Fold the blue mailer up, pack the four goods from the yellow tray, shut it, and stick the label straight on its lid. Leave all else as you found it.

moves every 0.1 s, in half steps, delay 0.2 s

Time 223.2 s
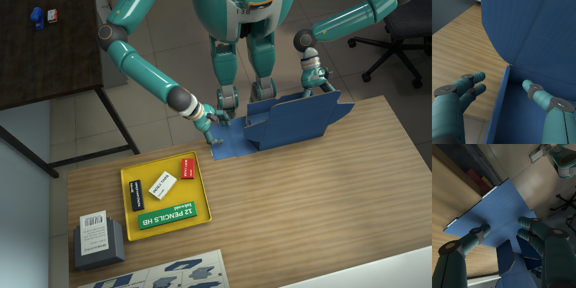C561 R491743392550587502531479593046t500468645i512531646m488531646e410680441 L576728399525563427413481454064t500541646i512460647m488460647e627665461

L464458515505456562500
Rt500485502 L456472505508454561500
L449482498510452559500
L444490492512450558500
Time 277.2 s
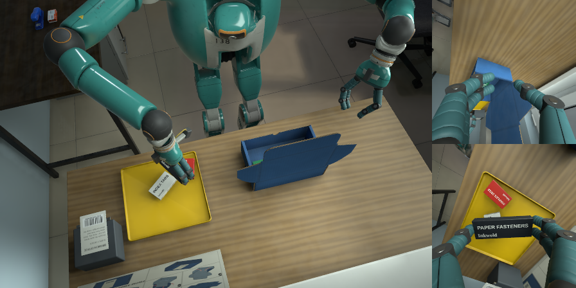C561 R459720350500600500573500432096t500442646i512554647m488554647e400641395 L592706385473588461564487425033t500526646i512476647m488476647e631681473

R600496531500466498500e565506472
R596500531500466500500e567508474
R598498531500466500500e573506478
R598502533502466500500e577510480
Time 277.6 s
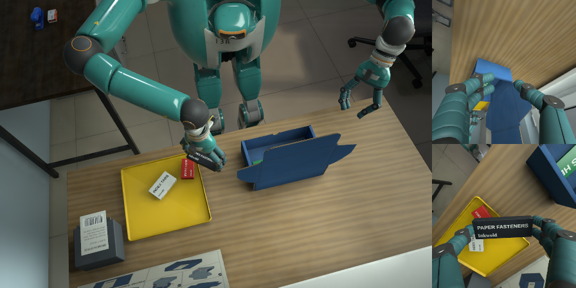C561 R483719357500600500590500456096t500442646i512554647m488554647e417643387 L592707385473588462564487425033t500526646i512476647m488476647e631681473

R598500533500468498500e579508484
R598504533500468498500e581510488
R596502533500466500500
R596502533500466500500
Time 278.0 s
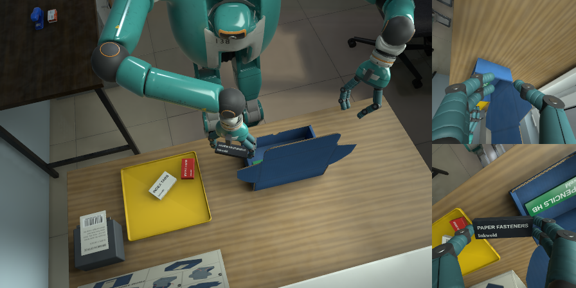C561 R502720364500600500597500477096t500442646i512554647m488554647e430645384 L592707385473588462564487425033t500526646i512476647m488476647e631681473

R598502533498466500500
R596504533498468498500
R586518529500468498500
R567534522500470500500e571520516
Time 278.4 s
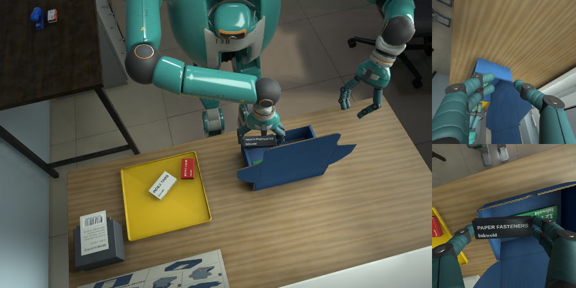C561 R524721371500600500600500504096t500442646i512554647m488554647e449647383 L592707385473588462565487425033t500526646i512476647m488476647e631681473

R539552514500480500500e545526514
R514564503e520534507
R498572500
R498566500
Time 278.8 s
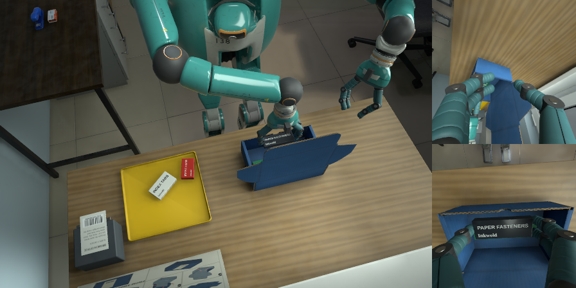C561 R536729375500600500598500521096t500442646i512554647m488554647e464652386 L592707385473588462564487425033t500526646i512476647m488476647e631681473

R500548498
R500530500
R500520500
R498518500t500508500i500494500m500494500
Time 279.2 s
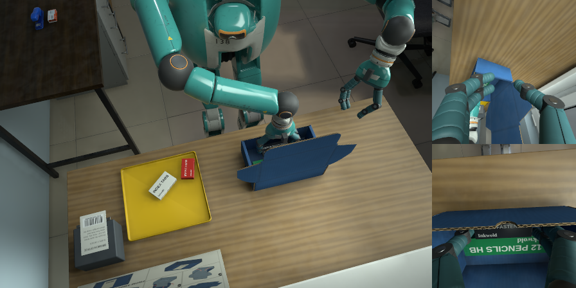C561 R536742375500600501598500521096t500442646i512554647m488554647e466660387 L592707385473588462564487425033t500526646i512476647m488476647e631681473

Rt500503500i500498500m500498500
Rt500499500i500501500m500501500
Rt500498500i500502500m500502500
Rt500497500i500503500m500503500
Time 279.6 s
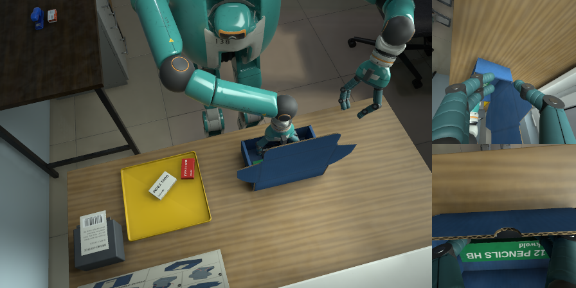C561 R536745375500600500598500521098t500440645i512555647m488555647e466663388 L592707385473588462564487425033t500526646i512476647m488476647e631681473

R500498500t500496500i500504500m500505500
Ri500504500m500504500
Rt500499500i500504500m500503500
R500494500m500502500
R500468500t500501500
R500438500
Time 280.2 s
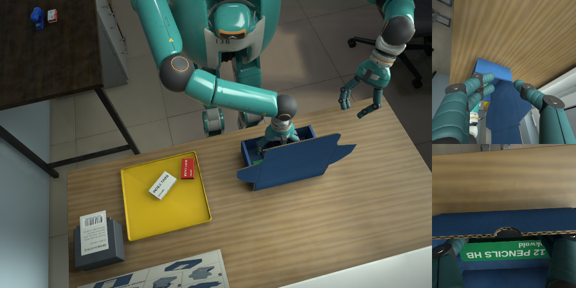C561 R536745375500600500598500521107t500436645i512560647m488560647e466662388 L592707385473588462564487425033t500526646i512476647m488476647e631681473

R500426500
R498426498500498500500t500504500i500497500m500497500e492452492
R480428493500490500500t500504501i500498500m500499500
R457434486500482500500t500503500i500498500m500498500
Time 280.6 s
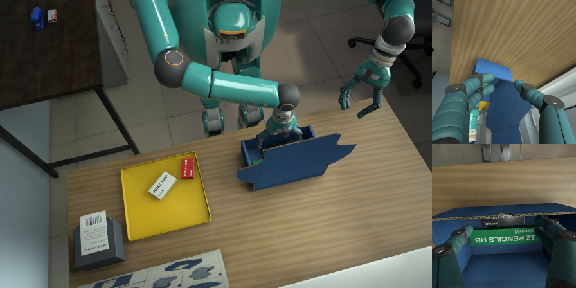C561 R536731375500600500598500521107t500437645i512561647m488561647e464656386 L592707385473588462564487425033t500526646i512476647m488476647e631681473

R427462478500480502500t500502500i500499500
R406486471500480502500t500505501i500496501m500496501
R398498467502480500500t500499500i500499500m500499500e405488493
R396498468502478500500t500503500i500496500m500497500
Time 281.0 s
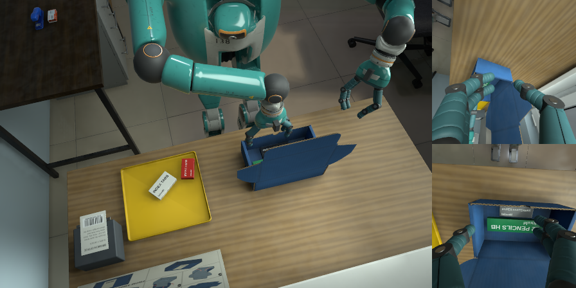C561 R524720371500600499594500534101t500441646i512559647m488559647e454647384 L592707385473588462564487425033t500526646i512476647m488476647e631681473

R398498469500478500500t500499500i500500499m500501500
R398502469500480502500t500498499i500501499m500501499
R398502467500480502500
R398506467500480500500i500502500e419492518
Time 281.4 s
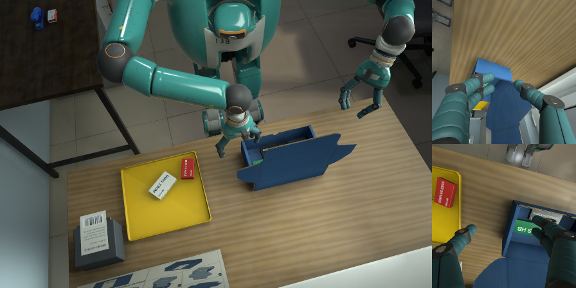C561 R501720364500600500587500548097t500443646i512556647m488557647e433645383 L592707385473588462564487425033t500526646i512476647m488476647e631681473

R400510467500480500500e425492522
R398514467500478500500e431498524
R400518467500478500500e435502528
R400522469500480502500e443504527
